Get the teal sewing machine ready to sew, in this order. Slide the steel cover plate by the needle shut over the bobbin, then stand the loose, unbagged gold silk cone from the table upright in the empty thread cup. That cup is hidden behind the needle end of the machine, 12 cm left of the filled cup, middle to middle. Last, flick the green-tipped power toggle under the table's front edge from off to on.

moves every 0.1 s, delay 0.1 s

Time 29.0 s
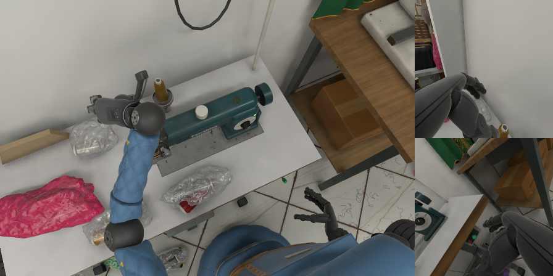C570 R588769286415531543552533579096t516487622i529606624m506607625r482607621e642708185 L439683345491578562599500514073t517498624i528409624m506409625r487460566e451691257

hold
hold
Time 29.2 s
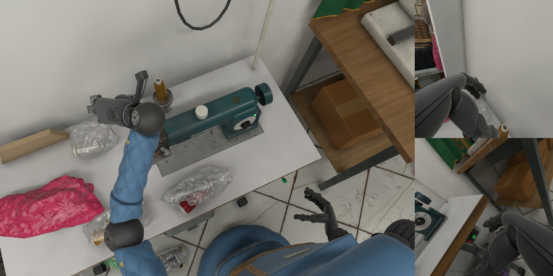C570 R588769286415531543552533579096t516487622i529606624m506607625r482607621e642708185 L439683345491578562599500514073t517498624i528409624m506409625r487460566e451691257

hold
hold
hold
hold
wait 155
done
